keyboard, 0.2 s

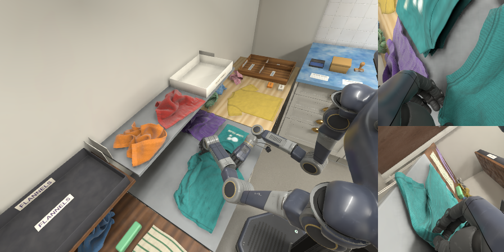R 188 949 594, -47 87 -13, -48 -37 -79, 0, tips 15 47 121, 22 59 125, 4 58 124, -13 55 122, -27 56 109. L 6 947 702, -55 83 5, -47 -25 -85, 26, tips 15 -27 124, 21 -67 125, 4 -68 126, -13 -68 122, -28 -70 109. Base. Camera 978, -6 71 70, 100 8 0

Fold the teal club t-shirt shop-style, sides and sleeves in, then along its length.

L> z4
